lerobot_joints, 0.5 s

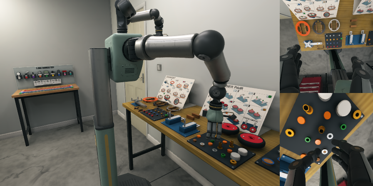R joints 95 73 -124 108 -66 -6 -108, 392 -442 73, -7 -3 -100, -63 -77 6, 27, tips 0 -23 145, 23 22 146, 0 21 146, -23 22 146. L joints -19 146 51 110 -82 54 -120, 431 223 529, 0 0 -100, 0 -100 0, 126, tips 0 76 145, 23 -74 147, 0 -74 147, -23 -74 147. Torso joints 869. Base. Camera -208 -980 495, 34 91 -24, 93 -36 -3
{"right_j1.pos": 95.4, "right_j2.pos": 72.9, "right_j3.pos": -124.3, "right_j4.pos": 107.6, "right_j5.pos": -65.5, "right_j6.pos": -6.2, "right_j7.pos": -107.6, "right_grip.pos": 21, "right_thumb_x.pos": 0.0, "right_thumb_y.pos": -23.3, "right_thumb_z.pos": 144.9, "right_index_x.pos": 23.0, "right_index_y.pos": 21.9, "right_index_z.pos": 146.4, "right_middle_x.pos": 0.0, "right_middle_y.pos": 21.5, "right_middle_z.pos": 146.4, "right_ring_x.pos": -23.0, "right_ring_y.pos": 21.6, "right_ring_z.pos": 146.4, "left_j1.pos": -19.3, "left_j2.pos": 146.5, "left_j3.pos": 51.1, "left_j4.pos": 109.8, "left_j5.pos": -82.0, "left_j6.pos": 53.8, "left_j7.pos": -120.4, "left_grip.pos": 100, "left_thumb_x.pos": 0.0, "left_thumb_y.pos": 75.7, "left_thumb_z.pos": 144.9, "left_index_x.pos": 23.0, "left_index_y.pos": -74.1, "left_index_z.pos": 146.5, "left_middle_x.pos": 0.0, "left_middle_y.pos": -74.1, "left_middle_z.pos": 146.5, "left_ring_x.pos": -23.0, "left_ring_y.pos": -74.1, "left_ring_z.pos": 146.5, "t1.pos": 869.4, "forward.pos": 0.0, "left.pos": 0.0, "turn_left.pos": 0.0}

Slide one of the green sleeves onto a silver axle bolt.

{"right_j1.pos": 91.6, "right_j2.pos": 76.4, "right_j3.pos": -123.6, "right_j4.pos": 96.7, "right_j5.pos": -62.0, "right_j6.pos": -3.9, "right_j7.pos": -103.6, "right_grip.pos": 22, "right_thumb_x.pos": 0.0, "right_thumb_y.pos": -23.8, "right_thumb_z.pos": 145.0, "right_index_x.pos": 23.0, "right_index_y.pos": 22.3, "right_index_z.pos": 146.5, "right_middle_x.pos": 0.0, "right_middle_y.pos": 21.8, "right_middle_z.pos": 146.5, "right_ring_x.pos": -23.0, "right_ring_y.pos": 22.0, "right_ring_z.pos": 146.5, "left_j1.pos": -19.3, "left_j2.pos": 146.5, "left_j3.pos": 51.0, "left_j4.pos": 109.8, "left_j5.pos": -82.0, "left_j6.pos": 53.8, "left_j7.pos": -120.4, "left_grip.pos": 100, "left_thumb_x.pos": 0.0, "left_thumb_y.pos": 75.7, "left_thumb_z.pos": 144.9, "left_index_x.pos": 23.0, "left_index_y.pos": -74.1, "left_index_z.pos": 146.5, "left_middle_x.pos": 0.0, "left_middle_y.pos": -74.1, "left_middle_z.pos": 146.5, "left_ring_x.pos": -23.0, "left_ring_y.pos": -74.1, "left_ring_z.pos": 146.5, "t1.pos": 869.5, "forward.pos": 0.1, "left.pos": 0.1, "turn_left.pos": 0.0}
